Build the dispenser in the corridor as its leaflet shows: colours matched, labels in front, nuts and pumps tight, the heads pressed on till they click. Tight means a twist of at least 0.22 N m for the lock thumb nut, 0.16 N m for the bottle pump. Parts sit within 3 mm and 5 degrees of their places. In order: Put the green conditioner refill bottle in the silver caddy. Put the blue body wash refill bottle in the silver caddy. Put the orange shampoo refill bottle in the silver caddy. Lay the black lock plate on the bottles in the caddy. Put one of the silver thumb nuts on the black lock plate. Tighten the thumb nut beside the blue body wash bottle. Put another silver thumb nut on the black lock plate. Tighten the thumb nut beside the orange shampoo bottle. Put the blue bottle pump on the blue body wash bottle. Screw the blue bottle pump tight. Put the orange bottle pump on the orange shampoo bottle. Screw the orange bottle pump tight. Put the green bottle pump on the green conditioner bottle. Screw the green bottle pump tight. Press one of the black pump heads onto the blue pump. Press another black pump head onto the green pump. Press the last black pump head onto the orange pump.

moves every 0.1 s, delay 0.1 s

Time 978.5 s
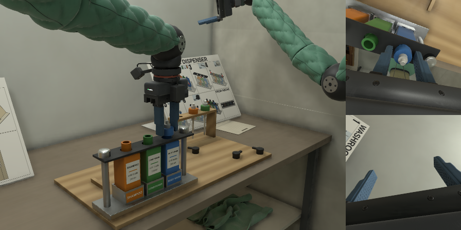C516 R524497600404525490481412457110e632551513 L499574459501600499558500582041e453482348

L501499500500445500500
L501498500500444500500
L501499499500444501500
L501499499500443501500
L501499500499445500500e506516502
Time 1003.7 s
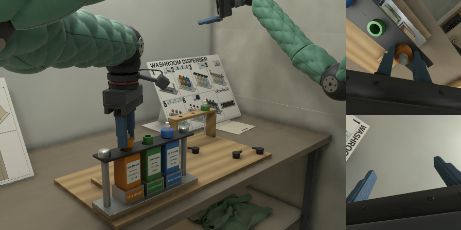C516 R524497600404525490481412457110e632550513 L476574438500600500475501403032e464497313

L501499500500522500500
L501499500500544500500
L501499500501555501500
L502499500501556501500
L502499500501555500500e494492508
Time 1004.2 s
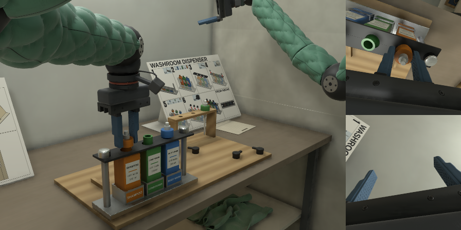C516 R524498600404525490481412457110e632550513 L476574438500600501426501433032e463494314

L501499500500556500500
L501499500500556500500
L502499500501556500500
L502499500501556500500e495492507
L502499499501556500500
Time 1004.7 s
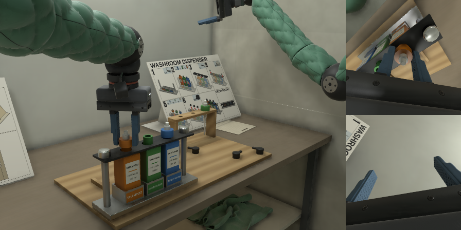C516 R524498600404525490481412457110e632551513 L476574438500600501403500525032e461490315

L502499500500555500500
L502499500500555500500
L502499500500555500500e495493510
L502499500501556500500
L502499500501557500500
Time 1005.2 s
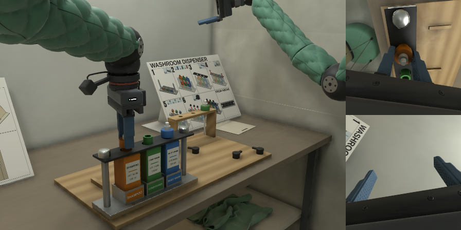C516 R524497600404525490481412457110e632551513 L476574438501600500466500594032e459485317

L502499500500557500500
L502499500500556500500
L502499500501556500500e495492509
L501499500501556500500
L501499500501555500500
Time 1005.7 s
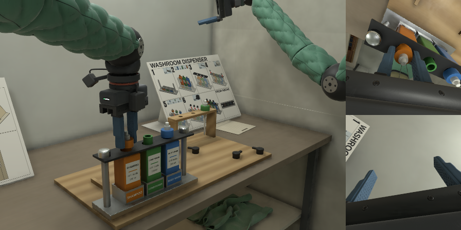C516 R524498600404525490481412457110e632551513 L476574438500600500561500580032e457481318

L502499500501555500500
L502499500501552500500
L502499500500534500500
hold
hold
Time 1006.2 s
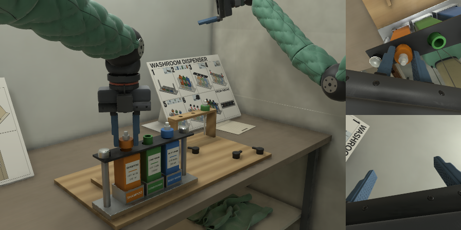C516 R524497600404525490481412457110e632551513 L476574438500600500599500513032e456478320

hold
L502499500501500500514
L502499500501500500509
hold
L502499500500500499500
L501498500500488499500e499501507
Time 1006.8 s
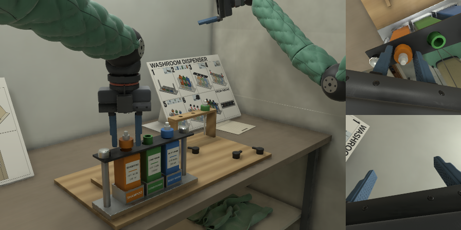C516 R524497600404525490481412457110e632551513 L476574438500600500599500513041e456478319

L501498500500468500500
L501498500500452500500
L502499499500445500500
L502498499499444500500
L502498500499445500500e501509504
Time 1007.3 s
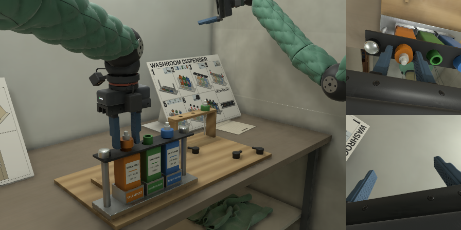C516 R524498600404525490481412457110e632551513 L476574438501600501568499573041e457480318

L502499501500445500500
L501499501500445500500
L501499500500445500500
L501498500500444500500e502509503
L502498499500444500500
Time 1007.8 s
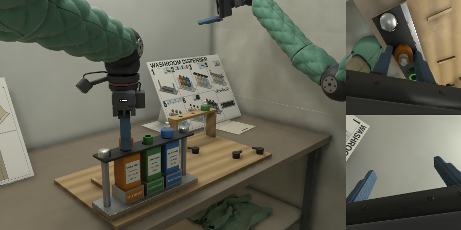C516 R524498600404525490481412457110e632551514 L476574438501600501478499598041e458484317

L502498500499444500500
L502499500499444500500
L501499500500445500500
L501499500500445500500e503510502
L501498500500444500500
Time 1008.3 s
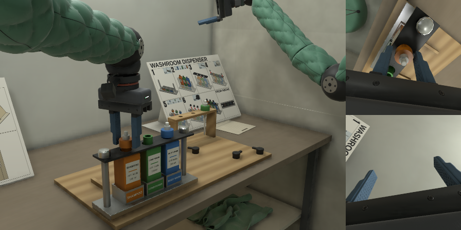C516 R524498600404525490481412457110e632551513 L476574438500600501407500536041e460489315

L502498500500445500500
L501498499500444500500
L501499499500444500500e503511503
L501499500500445500500
L502499500500444500500
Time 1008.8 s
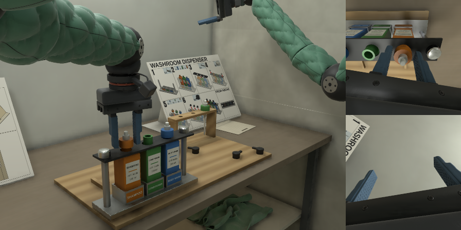C516 R524497600404525490481412457110e632551513 L476574438500600501419500442041e462493314

L502498500500445499500
L502498500500444499500e505513504
L501498500500446500500
L501498500499444500500
L502499500499445500500e505514504
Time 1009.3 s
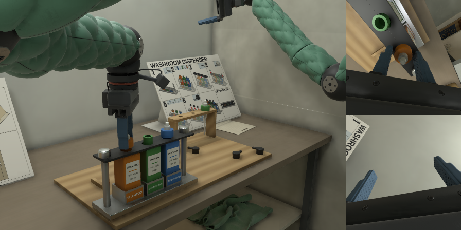C516 R524497600404525490481412457110e632551513 L476574438500600501503501400041e465498313

L502499500500445500500
L502499500500444500500
L501499499500457500500
L501498500500477500500
hold
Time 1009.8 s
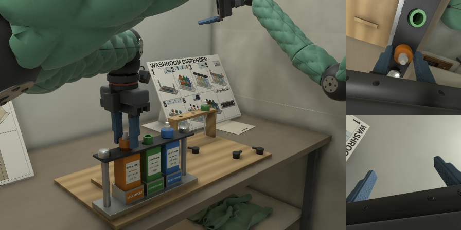C516 R524498600404525490481412457110e632551513 L476574437501600500578500438041e468504312

hold
L502498500500501501460
hold
hold
L501499500
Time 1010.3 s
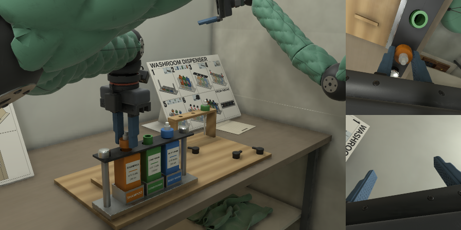C516 R524498600404525490481412457110e632551513 L476574438500600500579500439032e469505312

L501499500500511500500
L501499500500532500500e494494508
L501499500500549500500
L501499500500555500500
L502499500500556501500e493490507
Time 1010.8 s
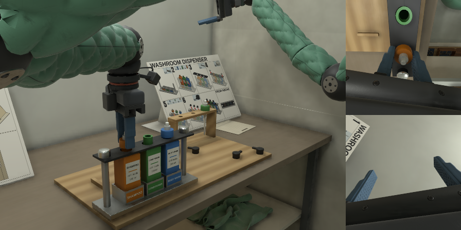C516 R524498600404525490481412457110e632551513 L476574438501600500543500410032e467502312

L502499500501556501500
L501499500501555500500
L501499500501555500500
L502499500501556500500e493490508
L502499500501556500500
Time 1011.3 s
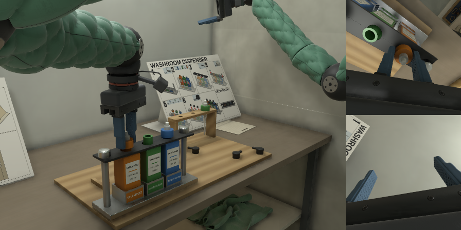C516 R524497600404525490481412457110e632551513 L476574438500600500448500415032e464496313

L502499500501555500500
L502499500501555500500
L502499500501555500500
L502499500500556500500e494491509
L502499500500556500500
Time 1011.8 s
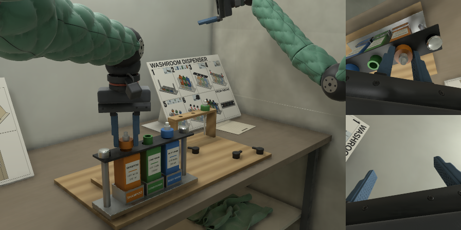C516 R524497600404525490481412457110e632551513 L476574438500600501400500496032e461491315

L502499500500555500500
L502499500500556499500
L502499500500556499500
L502499500500556500500
L502499499501556500500e495491509
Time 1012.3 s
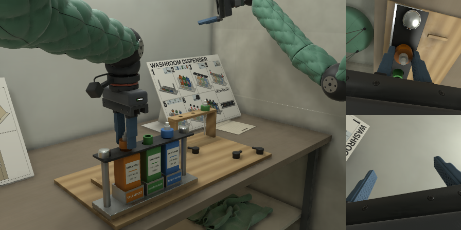C516 R524498600404525490481412457110e632551513 L476574438500600500441500581032e459487316

L502499499500555500500
L501499500500555500500
L502499500500555500500
L501499500500556500500
L502499500500556500500
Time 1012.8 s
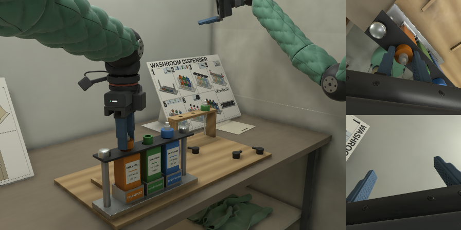C516 R524498600404525490481412457110e632551513 L476575438501600500534500594032e457482318

L502499500500556500500e495492510
L502499500501555500500
L501499500501556500500
L502499500500544500500
L502499500500523500500
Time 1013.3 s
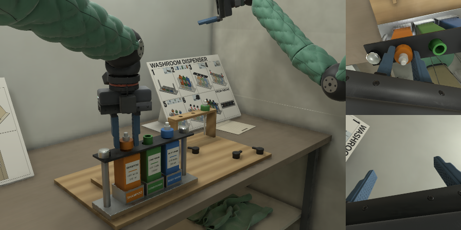C516 R524497600404525490481412457110e632551513 L476575438500600500598500519032e456477320

hold
hold
L502498500500500500514
L502498500500500500509
hold
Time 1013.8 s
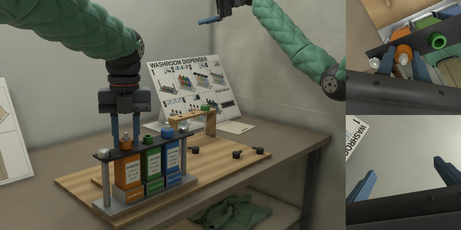C516 R524497600404525490481412457110e632551513 L476575438500600500599500513037e456477320

hold
L501499499500496500500
L501499499500478500500
L501499500500458500500
L501498500500447500500e501508503
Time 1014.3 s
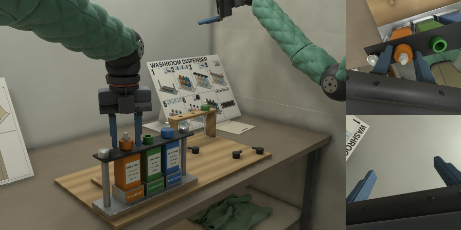C516 R524497600404525490481412457110e632551513 L476575438500600500595500532041e456478320

L502498500500445500500
L502498500500445500500
L502499500500445500500
L501499500500444500500
L501498500500445500500e502509503
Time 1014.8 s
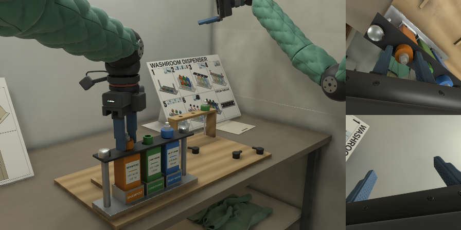C516 R524497600404525490481412457110e632551514 L476575438501600500526499597041e457482318

L502498500500445500500
L502499500500445500500
L502499500500444500500
L501499500500444500500e503511504
L501499500499445499500
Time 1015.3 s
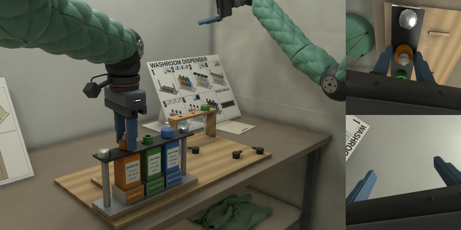C516 R524498600404525490481412457110e632551513 L476575438500600501434500575041e459486316

L501498500499445499500
L502499500500445500500
L502498500500445501500e503510503
L501498499500444500500
L501498499500444500500
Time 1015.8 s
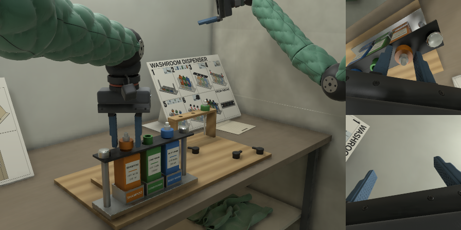C516 R524497600404525490481412457110e632551513 L476575438500600501401500487041e461491315

L501499500500445500500
L502499501500444500500e503512505
L501499500500445499500
L502499500500445499500
L502498499499444500500
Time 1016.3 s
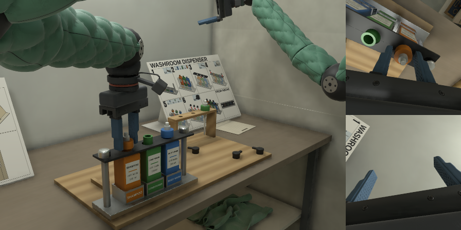C516 R524498600404525490481412457110e632551513 L476575438501600501456501410041e463495314

L502498500499445500500
L501498500500445500500e505513504
L501499500500445500500
L501499499500444500500
L502499500500447500500e506515504
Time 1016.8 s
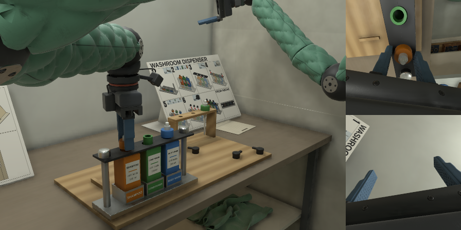C516 R524497600404525490481412457110e632551513 L476575438501600500549500413041e466501312

L502498500500466500500
hold
hold
L501499500500500500460
hold
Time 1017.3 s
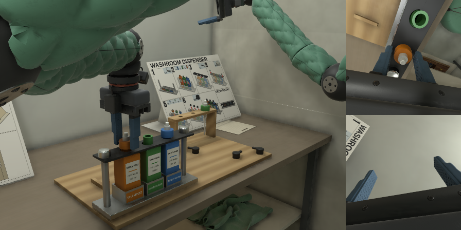C516 R524498600404525490481412457110e632551513 L476575438501600501579500439041e468505312

hold
hold
L502498500500504501500
L502498500500523501500
L502499500500544501500
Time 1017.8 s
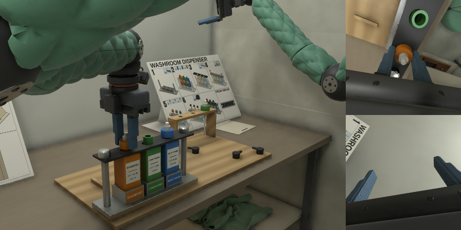C516 R524497600404525490481412457110e632551513 L476575438500600500577500436032e468504312

L501499500500555500500e492489508
L501499500500558500500
L501499500500558500500
L502499500501558500500
L502499500501556500500e493490507
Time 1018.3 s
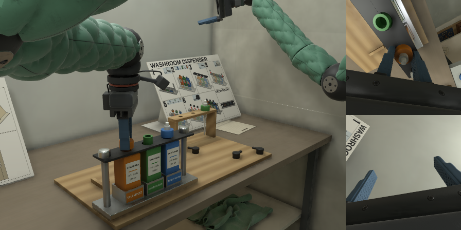C516 R524498600404525490481412457110e632551513 L476575438500600500480500402032e465498313

L502499500501557500500
L502499500501557500500
L502499500501558500500
L502499500501558500500
L502499500500558500500e494491509
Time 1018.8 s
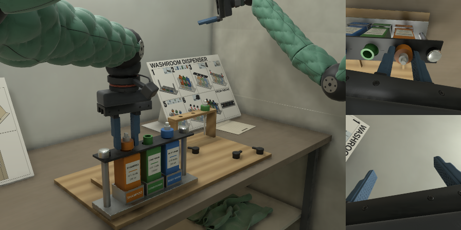C516 R524498600404525490481412457110e632551513 L476575438500600500410500455032e462494314

L502499500500557500500
L502499500500557500500
L502499500501557499500
L502499500500559499500e495493508
L502499500500558500500
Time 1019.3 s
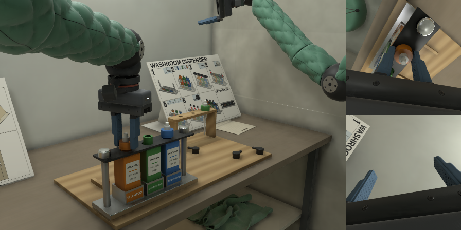C516 R524498600404525490481412457110e632551513 L476575438500600501415500553032e460489316

L502499500500557500500
L501499499500557500500e495492509
L501498499500555500500
L501498500500542500500
L502499500500528500500
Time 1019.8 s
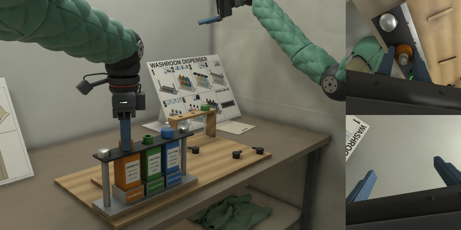C516 R524498600404525490481412457110e632551513 L476575438501600500497500600032e458483317

L502498500500520500500
L502498500500519500500
L501498500500519500500
L502498500500518500500
L502498500500518500500
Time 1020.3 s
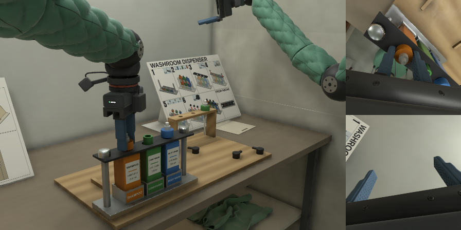C516 R524497600404525490481412457110e632551513 L476575438501600500533500595032e457482318

L502498500500519500500
L501498500500519500500
L501498500500518500500e497497507
L501498500501514500500
L501498500501510500500
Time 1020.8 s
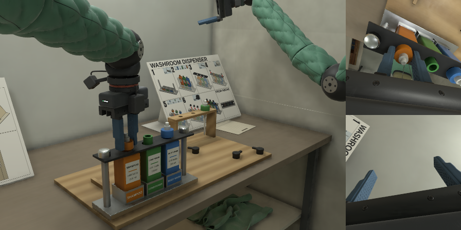C516 R524498600404525490481412457110e632551513 L476575438501600500560500580032e457481319

L502498500500496500500
hold
hold
hold
hold
L502499499500505500500
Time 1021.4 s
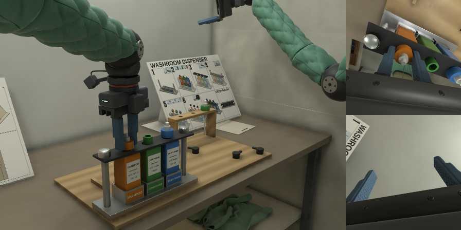C516 R524497600404525490481412457110e632551513 L476575438501600500558499581032e457481319

L501499499500510500500
L501498500500509500500
hold
hold
hold
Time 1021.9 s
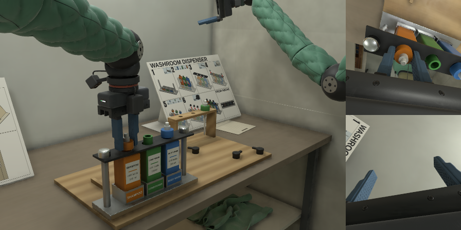C516 R524497600404525490481412457110e632551513 L476575438501600500566499575032e457480319

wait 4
L501498500500501501514
L501496500500501501510
L501486500
L503475502499499500500
L508468513499494500500
L515468527500487500500
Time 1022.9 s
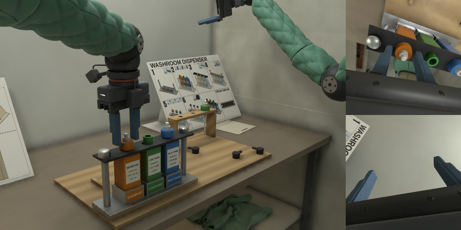C516 R524497600404525490481412457110e632551513 L476571438500600500566500575042e456479318

L521480540500482500500
L524493547500479500500
L527499552500476500500e498520561
L527500552500474501500
L527500551500472501500
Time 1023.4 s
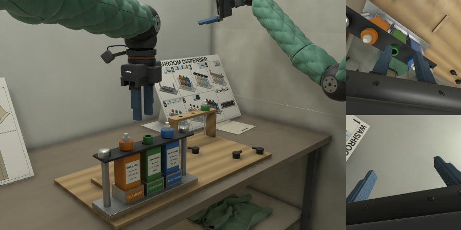C516 R524498600404525490481412457110e632551514 L486563458501600500539500592042e454484338

L527500551500471500500
L527499551500470500500
L527500550500470500503
L527501551500469500500
L526500552500468501504e518519558
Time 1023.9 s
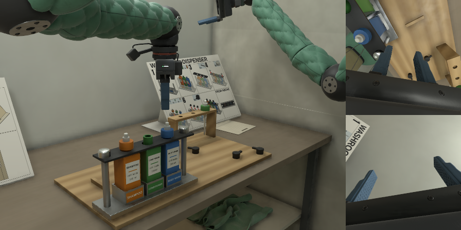C516 R524497600404525490481412457110e632551513 L498563484501600499489501599042e458494365

L526500552500468501500e520516558
L527500552501469501500
L526500550501470500500
L526500549501471500500
L526500550500471500500
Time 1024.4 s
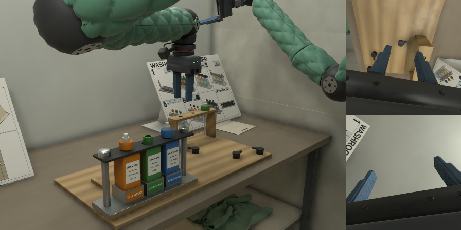C516 R524498600404525490481412457110e632551513 L511564511501600499438501579046e467503392

L526500550500472501500
L525500549500474501500e533508552
L526500551501475501500e536506552
L524503549501478501500e537504550
L523508545501480500500
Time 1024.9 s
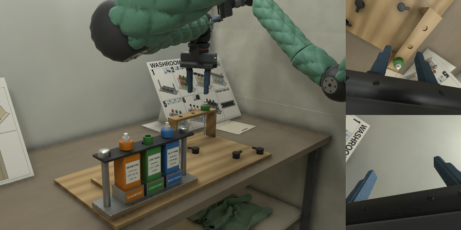C516 R524498600404525490481412457110e632551513 L524565537500600499409501541046e483508418

L515515529501486500500
L507518513501492500500
L499513501
hold
hold
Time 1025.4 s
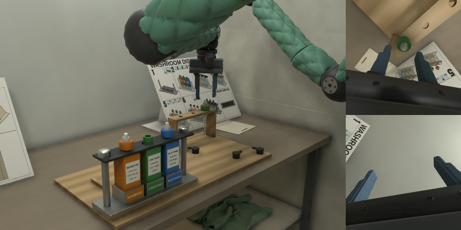C516 R524498600404525490481412457110e632551513 L531572551501600499402501520046e494512429

hold
hold
hold
L500499498
L499499497
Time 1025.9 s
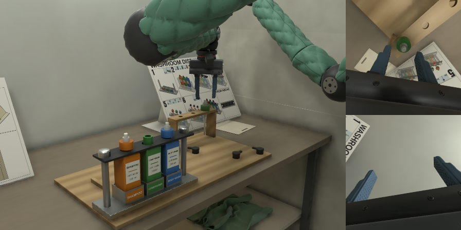C516 R524498600404525490481412457110e632551513 L531573551501600499402501520046e494512430

hold
hold
hold
hold
L501506499
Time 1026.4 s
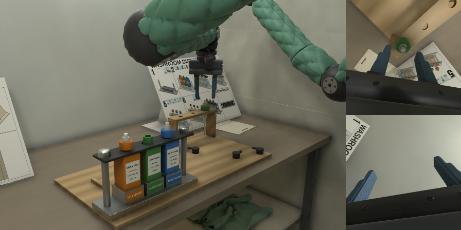C516 R524498600404525490481412457110e632551513 L530573551501600500402501520046e494512429

L501514499
L501518498
L500516498
L500515498
L500512498501500501460
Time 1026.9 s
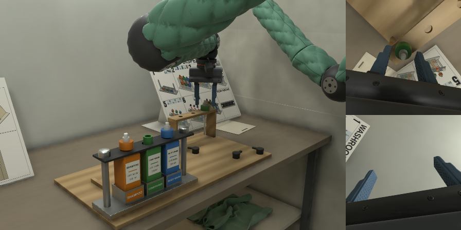C516 R524498600404525490481412457110e632551513 L530580551501600499402501520046e496515429

L501507498501500501460
L501501499500500500460
L500498499500499500462
hold
hold
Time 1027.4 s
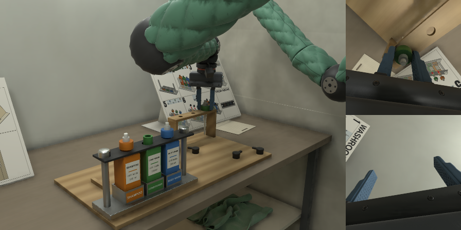C516 R524498600404525490481412457110e632551513 L531584551500600500402500520032e497516429

L500497499
L500489499
L500478499e498490507
L500465498e495485507
L500458498e495483508
L500452498e495482509
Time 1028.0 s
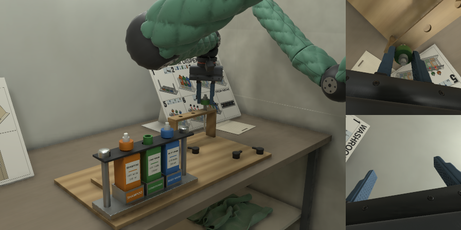C516 R524498600404525490481412457110e632551513 L531576551500600500402500520032e495513429

L499455496500499500500e494484507
L494458485500491500500
L488467470500481499500
L482478457500473499500
L479486450499469500500
